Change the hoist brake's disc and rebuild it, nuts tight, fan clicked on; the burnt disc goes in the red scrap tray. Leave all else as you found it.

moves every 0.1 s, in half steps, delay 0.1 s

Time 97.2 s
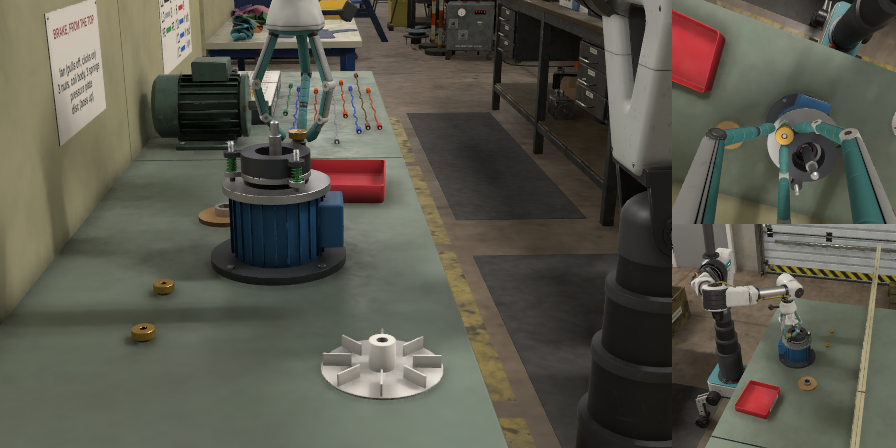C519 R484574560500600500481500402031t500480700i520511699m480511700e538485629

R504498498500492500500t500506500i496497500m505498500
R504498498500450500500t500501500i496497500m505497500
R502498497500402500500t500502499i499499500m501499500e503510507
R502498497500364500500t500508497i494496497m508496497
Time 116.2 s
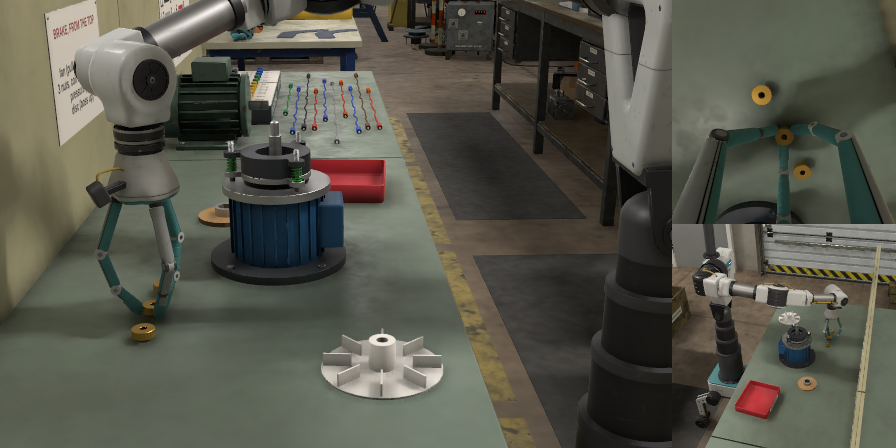C519 R440616498500600500443499582022t500484699i515509699m484509700e496517563

Rt500499500i501500500m499500500
Rt500499500i500501500m498500500
Rt500499500i501501500m498501500
R503496500t500498500i501501500m498501500
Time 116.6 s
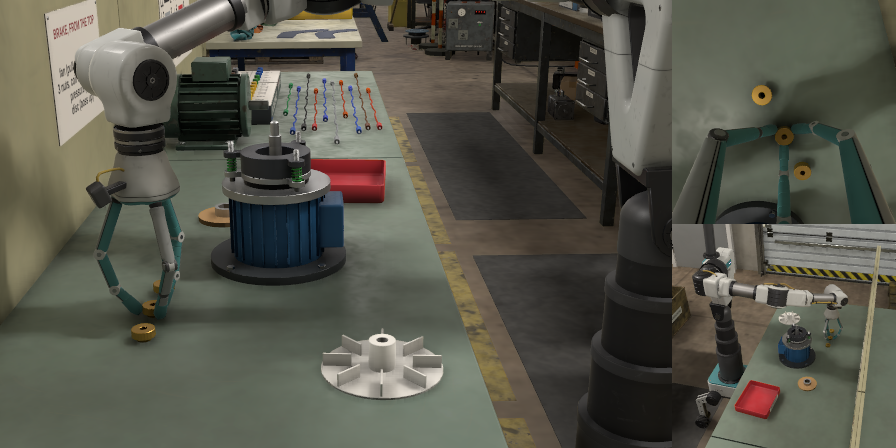C519 R440616498500600500443500582026t500481699i517510699m482510700e496518563

R503478500t500494500i505503500m495503500
R503454500500502500500t500489500i510505500m491505500e501472506
R508420506500510500500t500485500i513507500m488507500
R514394515500520500500t500483500i515508500m486508500
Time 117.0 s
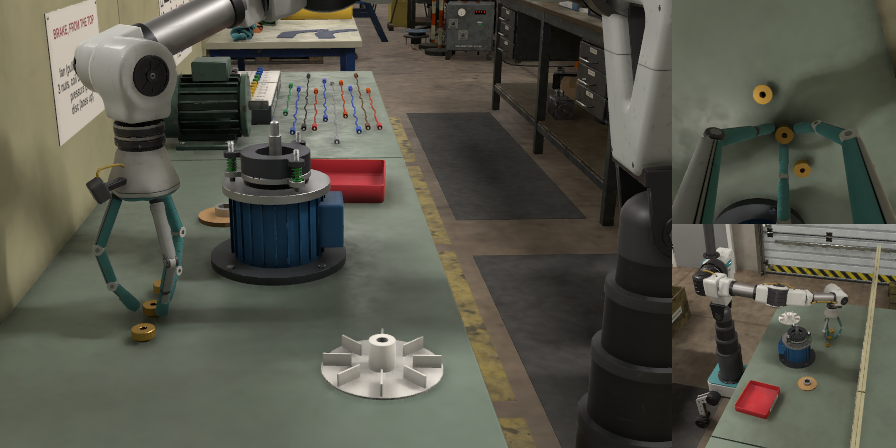C519 R440613498500600500443500582044t500472699i524514699m475514700e497514564

R525376530500532500500t500483500i515509500m486509500
R538372544500544500500t500483500i516509500m485509500
R548374558500550500500t500484500i515509500m485509500
R556380566501554498500t500484500i514508500m486508500
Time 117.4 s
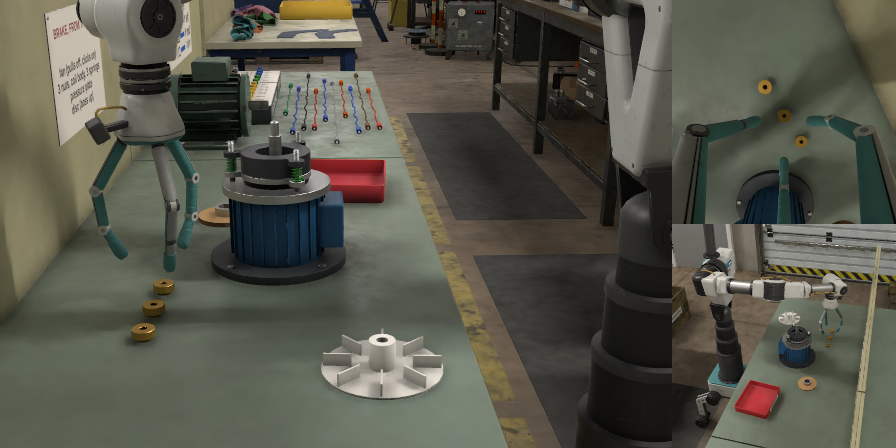C519 R444594503499600500459500591089t500449699i544526699m456525700e499501574

R561388574501554498500e540424589
R566394580501554498500
R570402585500554497500
R575408589500554497500
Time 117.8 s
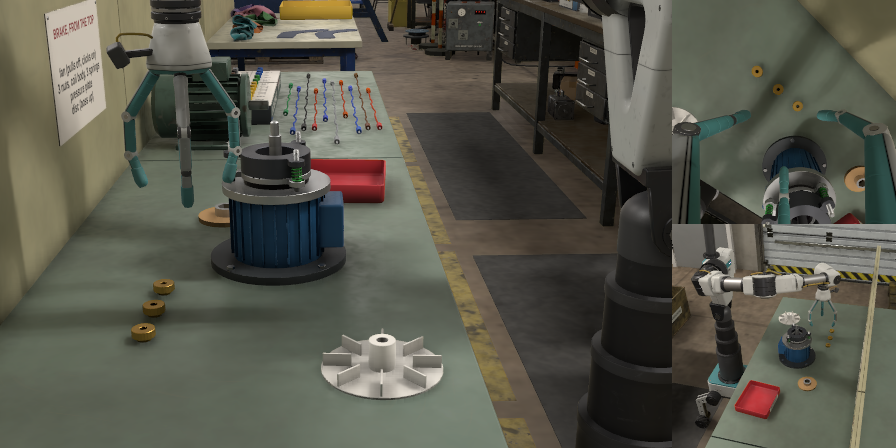C519 R453576515499600500488500599114t500436699i555532699m445532700e506489589

R576416594500554500500
R579424597501554498500
R582438599501554498500e580468602
R581456598501554498500
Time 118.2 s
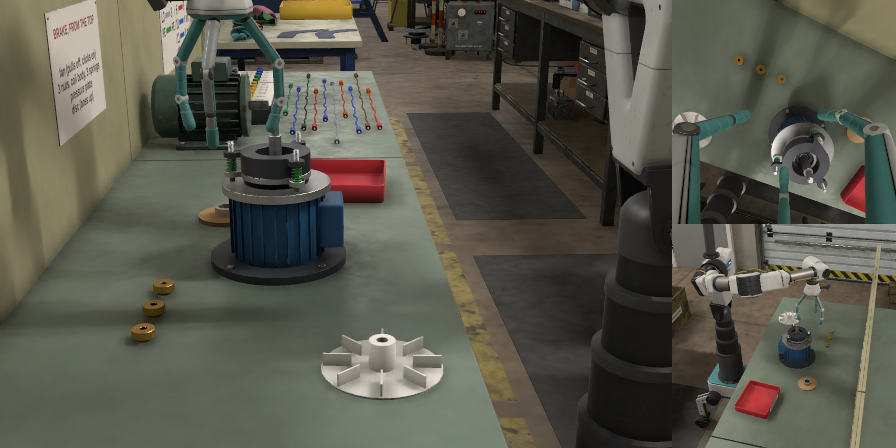C519 R465563531499600500518500598115t500436699i555532699m445532700e518482606

R569484582501550498500
R555510565501544498500
R534546538501530498500
R518574520
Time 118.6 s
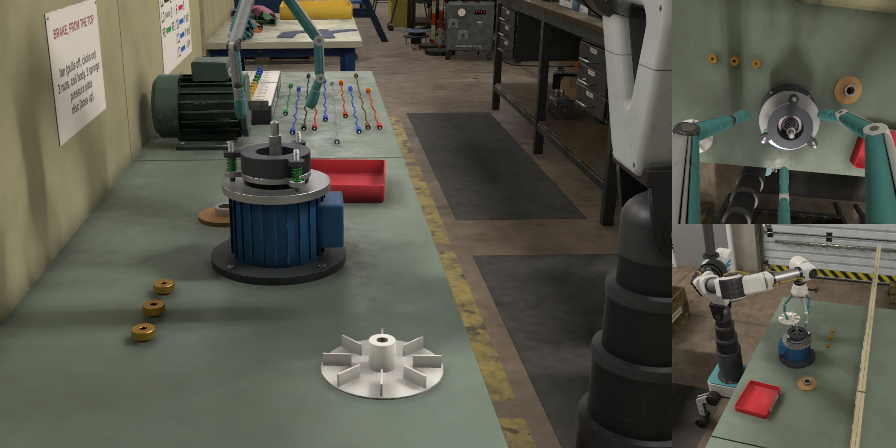C519 R475561545499600500544500590115t500436699i555532699m445532700e527481618

R508592506e492538511
R504592501e488534504
R504574498
R504552498
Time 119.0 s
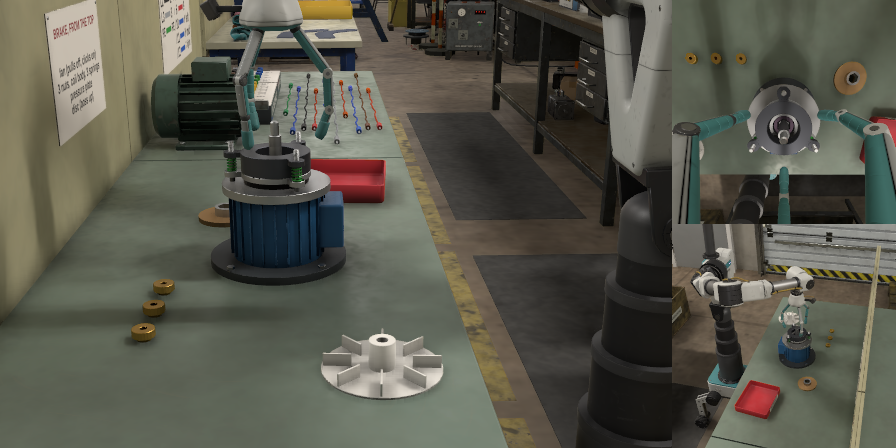C519 R477575546500600500548500588115t500436699i555532699m445532700e525487618

R502528497
hold
hold
hold
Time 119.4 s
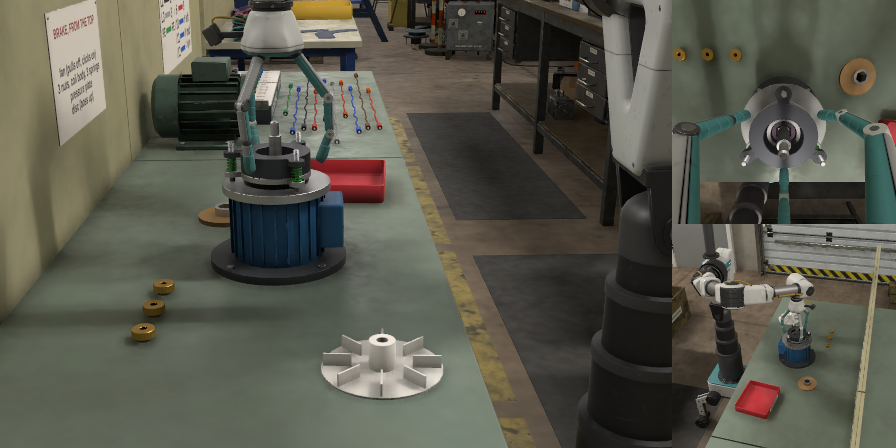C519 R477580546500600500548500588115t500436699i555532699m445532700e525488618

hold
Rt500503500i497498500m502499500
Rt500506500i495497500m504498500
hold
Rt500506500i495497500m504498500
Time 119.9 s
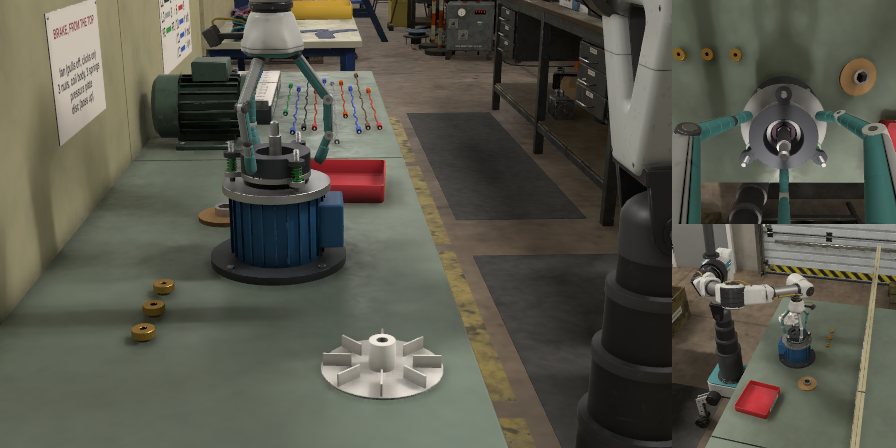C519 R477580546500600500548500588105t500441699i551530699m448530700e525488618

Rt500505500i495497500m504498500
Rt500505500i495497500m504498500
Rt500501500i495497500m504497500
Ri500500501m504497500
Rt500509500i490494500m509494500
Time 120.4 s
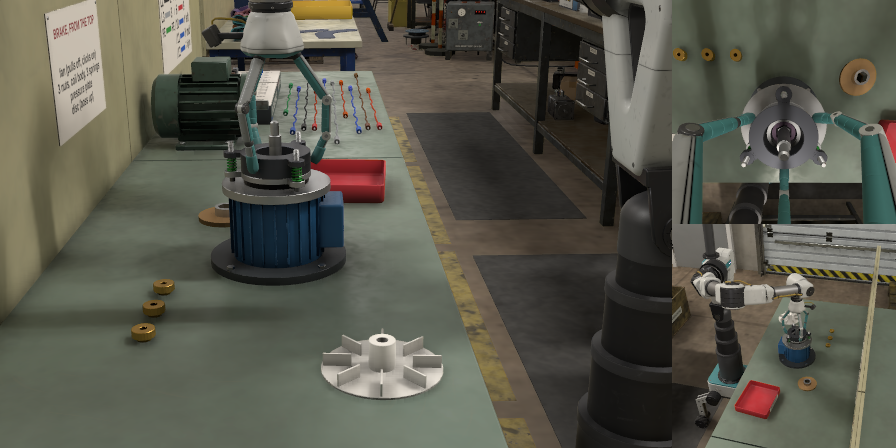C519 R477580546500600500548500588096t500445699i547527700m453527700e525488618

Rt500527497i468482495m530483495
Rt500543491i449470485m550471486
Rt500547489i444467481m555468482
R503494500i444466481m555467482
R504480498t500544490i445465481m555466482
R504462498
R504442498
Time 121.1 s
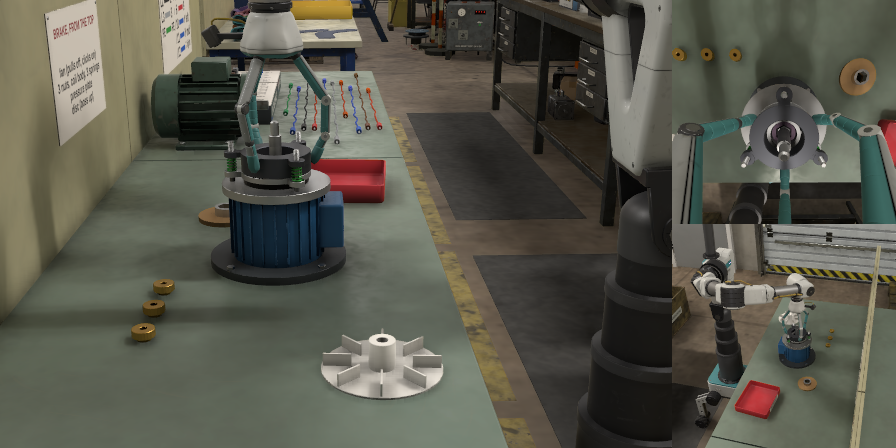C519 R477580546500600501548499588093t500448698i545528699m454528700e525488618

R504428498
R504422498
R503416500
R502420501
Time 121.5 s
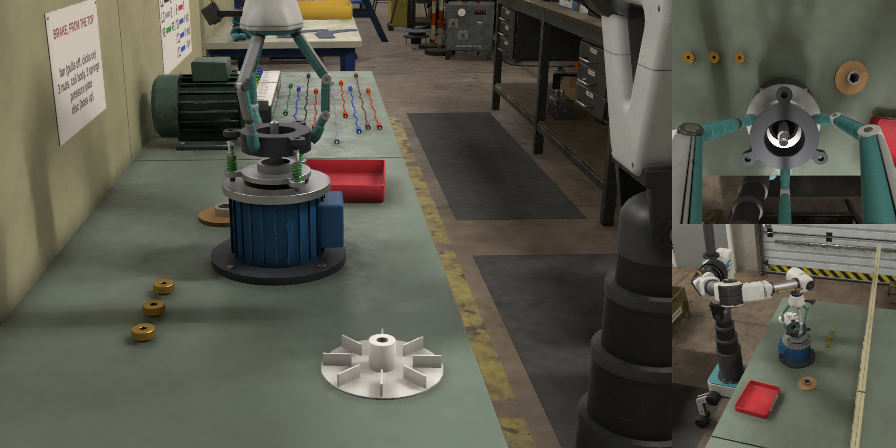C519 R477570546500600500548500588093t500448698i545528699m455528700e527484619

R498426506e517476504
R492442526e520488514
R481458552e526500526
R470480584e534512538
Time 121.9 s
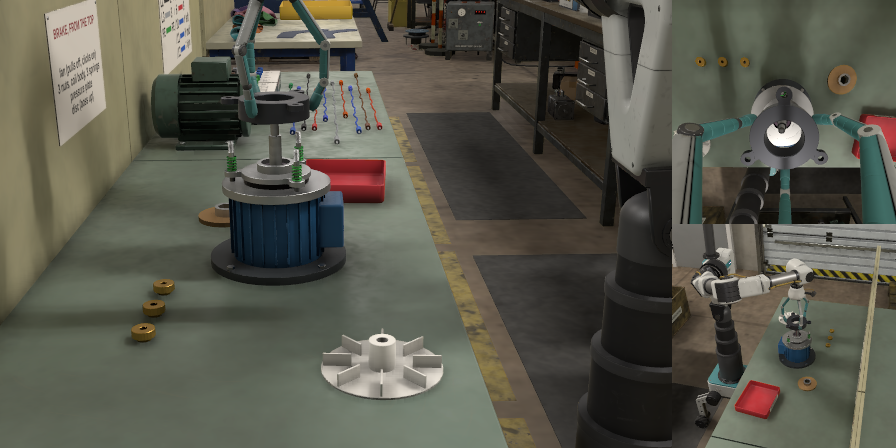C519 R476560549500600500548500588093t500448698i545528699m455528700e530481620

R462498607e537524545
R459512622t500544491i445465481m554465482e539534549
R456522626e533536543
R455532627e530536538
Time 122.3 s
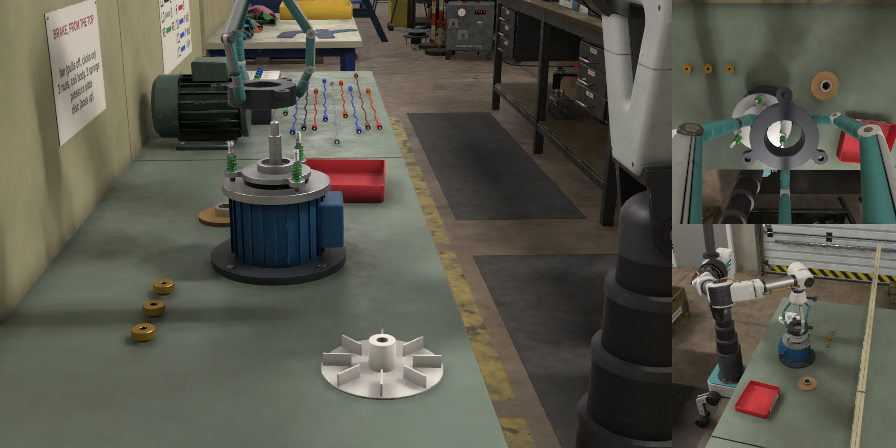C519 R469560566500600500548500588093t500448698i545527699m455528700e535486628

R456538626e526536533
R457542624e519540528
R459548622e516536523
R459552618
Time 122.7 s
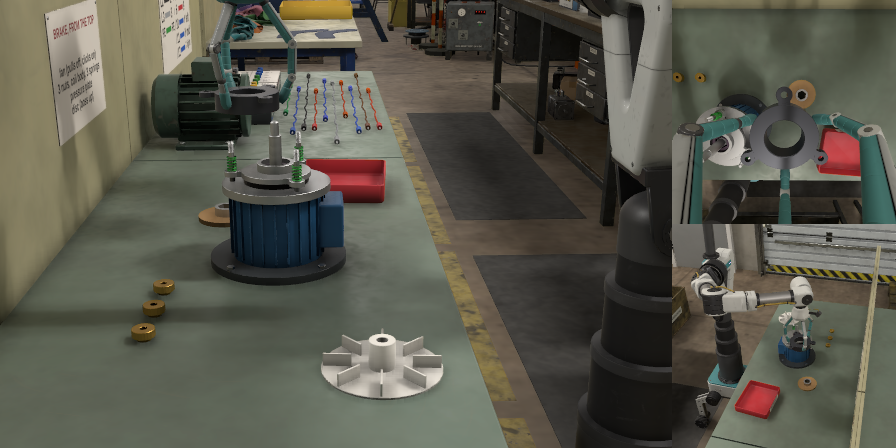C519 R462567586500600500548500588093t500448698i545528699m455528700e539491632

R460558616
R460562613
R461568612
R464574607
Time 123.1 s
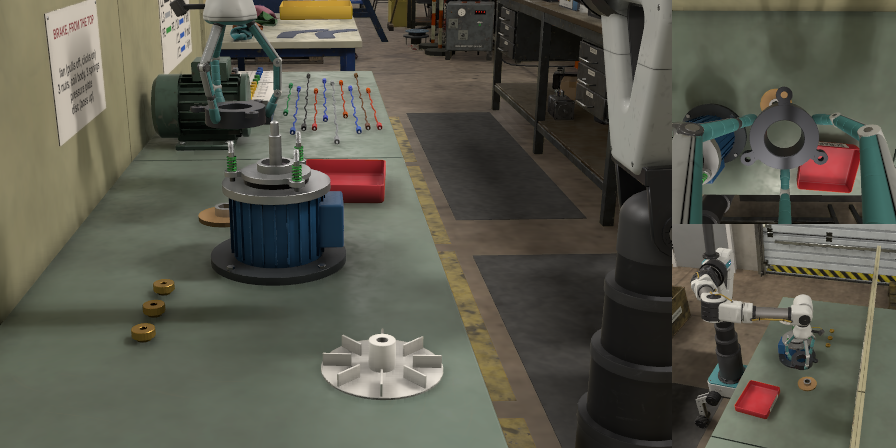C519 R455578605500600500548500588093t500448698i545527699m455528700e539497634

R465580602
R469588593
R470596584i446464481m554464482e469550485
R477602567e468550483
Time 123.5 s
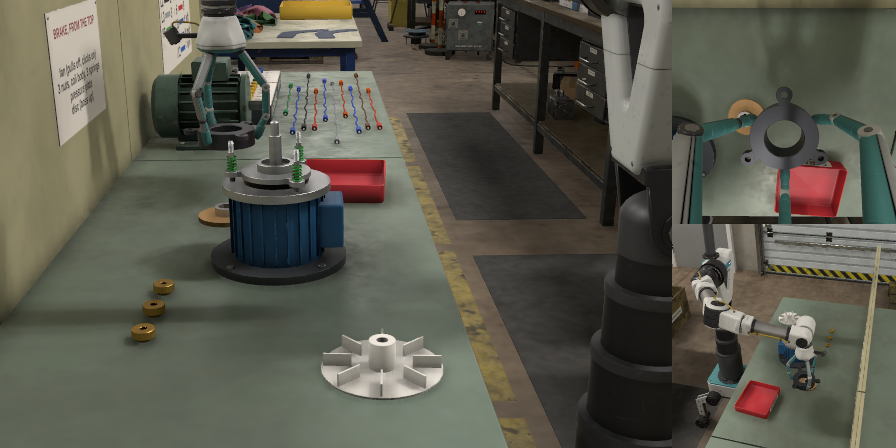C519 R448592622501600500548500588093t500448698i545527699m455528700e536505633

R483602552
R491588530
R497570515
R500546503
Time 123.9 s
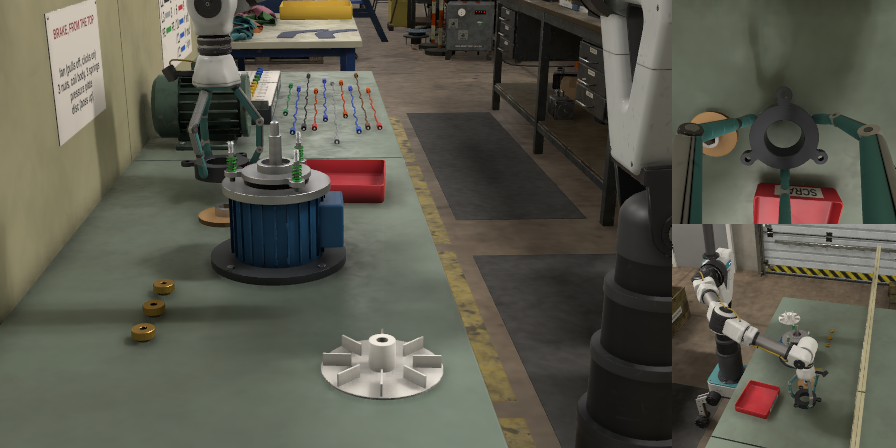C519 R445609630501600500548500588093t500448698i545527699m455528700e532512631

R501526498
hold
hold
hold
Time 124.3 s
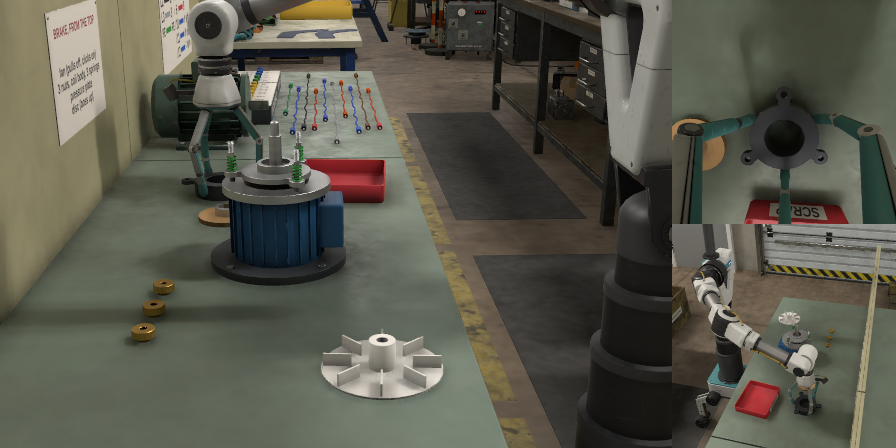C519 R445615631500600500548500588093t500448698i545527699m455528700e531514630

hold
R504498498t500523498i471481495m528481495
Rt500501500i500500501m500500501
Rt500499500i501500500m499500500
Rt500499500i501501500m499501500
